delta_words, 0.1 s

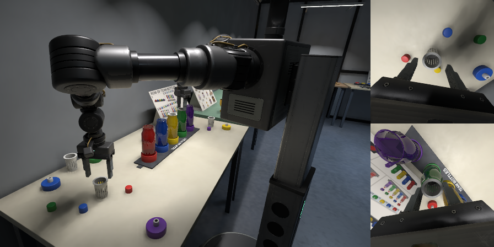R -7 344 1220, 0 100 0, 57 0 -82, 51. L -292 439 633, 1 100 0, -100 1 6, 70. Base. Camera 537, 2 34 94, 100 -4 0

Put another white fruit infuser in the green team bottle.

R right 0 open 15 L down 6 away 1 B500500500
